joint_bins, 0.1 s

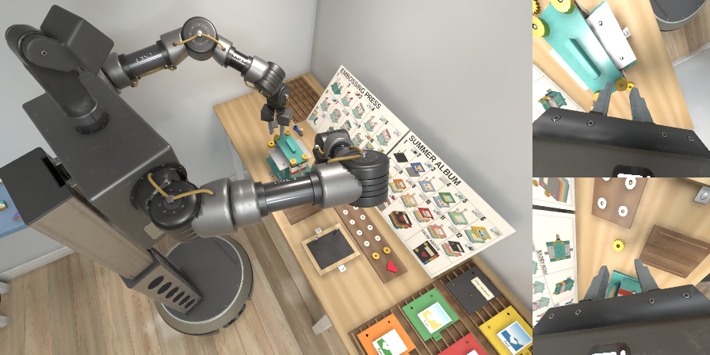R joints 94 37 -125 98 -47 -11 47, 564 -290 120, 23 6 -97, -95 -18 -24, 46. L joints 100 -14 -131 63 -54 26 -160, 575 -28 172, 0 0 -100, -44 90 0, 32. Torso joints 833. Base. Camera 30 -571 1027, 36 41 -84, 72 -70 -4

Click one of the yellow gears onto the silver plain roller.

125 130 125 129 137 121 91 106 128 127 125 129 132 128 131 74 131 128 128 128
